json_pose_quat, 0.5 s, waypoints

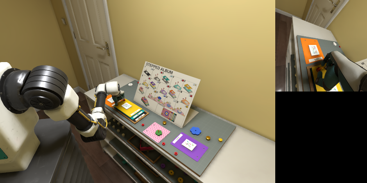R 543 -288 851, 0 0 -100, 100 -7 0, 10, tips 18 29 106, 18 64 107, 6 43 72, -10 41 62, -21 39 56. Base. Camera -392 -430 1558, 83 -1 -56, -6 -99 -8
{"arm": {"position": [0.543, -0.288, 0.851], "rotation": [0.000, -0.731, -0.683, 0.001], "gripper": 0.010, "thumb": [0.018, 0.029, 0.106], "index": [0.018, 0.064, 0.107], "middle": [0.006, 0.043, 0.072], "ring": [-0.010, 0.041, 0.062], "little": [-0.021, 0.039, 0.056]}, "base": [0.000, 0.000, 0.000]}

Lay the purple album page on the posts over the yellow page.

{"arm": {"position": [0.491, -0.328, 0.912], "rotation": [0.002, -0.582, -0.813, -0.003], "middle": [0.006, 0.043, 0.074], "ring": [-0.010, 0.042, 0.065], "little": [-0.021, 0.039, 0.060]}}
